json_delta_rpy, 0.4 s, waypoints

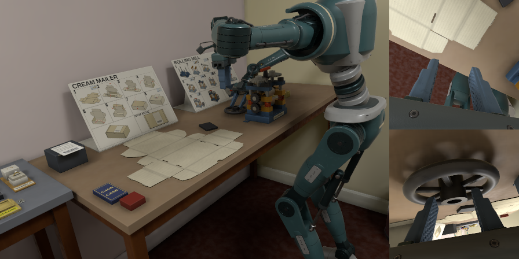R 491 6 39, 3 71 -70, -100 5 0, 46. L 306 319 229, -1 -1 -100, 27 -96 1, 42. Base. Camera -399 1211 471, 67 -66 -34, -73 -68 -10

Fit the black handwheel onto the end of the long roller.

{"right": {"position": {"x": 0.2, "y": 5.0, "z": -5.0}, "rotation": {"roll": -0.3, "pitch": 0.3, "yaw": 0.4}}, "left": {"position": {"x": 0.1, "y": -0.5, "z": 0.6}, "rotation": {"roll": 0.3, "pitch": 0.0, "yaw": 0.0}}, "base": {"forward": 0.1, "left": -0.2, "turn_left": 0.0}}
